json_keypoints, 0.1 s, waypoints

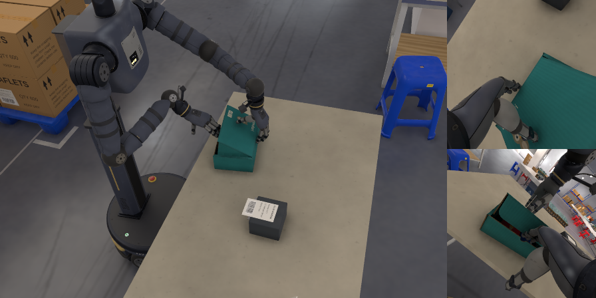R 366 -5 87, 12 0 -99, 99 3 12, 96, tips 15 -12 123, 21 106 124, 4 108 126, -13 108 122, -28 104 102. L 546 14 100, -53 15 -83, -79 27 55, 96, tips 15 14 122, 22 -102 125, 4 -106 125, -13 -106 121, -28 -104 102. Base. Camera 799 -1213 1264, -20 68 -71, 97 22 -7
{"right": {"points": [351.0, -4.9, 205.8, 308.4, -6.3, 79.5, 423.4, -2.9, 93.9], "thumb": [14.9, -12.3, 122.7], "index": [20.9, 106.0, 124.1], "middle": [4.1, 107.9, 125.6], "ring": [-12.7, 107.6, 121.5], "little": [-28.5, 104.3, 102.3]}, "left": {"points": [609.3, -4.2, 200.1, 499.8, 29.4, 131.9, 591.5, -1.8, 68.0], "thumb": [15.2, 13.7, 122.3], "index": [21.7, -102.2, 125.3], "middle": [3.9, -106.1, 125.3], "ring": [-12.9, -106.4, 121.2], "little": [-28.3, -104.2, 102.4]}, "base": [0.0, 0.0, 0.000]}

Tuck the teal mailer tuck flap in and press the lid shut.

{"right": {"points": [326.5, -7.4, 198.0, 300.0, -8.5, 67.4, 412.3, -5.2, 96.0], "thumb": [14.9, -12.1, 123.2], "index": [20.9, 107.3, 123.2], "middle": [3.6, 112.7, 124.0], "ring": [-12.6, 108.5, 121.3], "little": [-28.0, 103.8, 102.5]}, "left": {"points": [593.9, 2.5, 198.7, 495.4, 32.2, 116.7, 586.3, 1.4, 67.3], "thumb": [15.3, 11.9, 122.4], "index": [22.0, -93.5, 127.0], "middle": [4.1, -106.0, 124.8], "ring": [-12.9, -106.6, 121.2], "little": [-28.4, -104.3, 102.5]}, "base": [0.6, 0.0, 0.001]}
